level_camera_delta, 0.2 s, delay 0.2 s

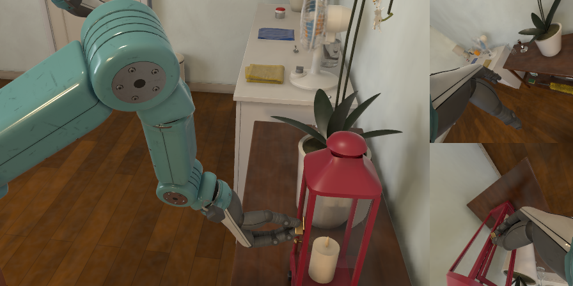R 138 511 550, 100 0 9, 0 100 5, 0, tips 18 40 124, 24 56 126, 6 48 124. L -211 292 805, 0 100 0, -65 0 -76, 96, tips 15 12 123, 21 -106 124, 4 -106 125. Camera 713, 0 52 85, 100 0 0

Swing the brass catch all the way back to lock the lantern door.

R500503499434500494500t497520491i497485494m500498499 L500500500
